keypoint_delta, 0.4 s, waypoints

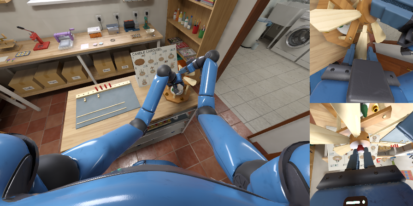R 192 481 626, -53 74 42, -62 0 -79, 18. L 171 512 519, 55 76 35, 83 -54 -14, 39. Base. Camera 1498, 0 82 58, 100 0 0

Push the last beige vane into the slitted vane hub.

R500500500489501486511501514 L502500509492505502508494499 B500500500
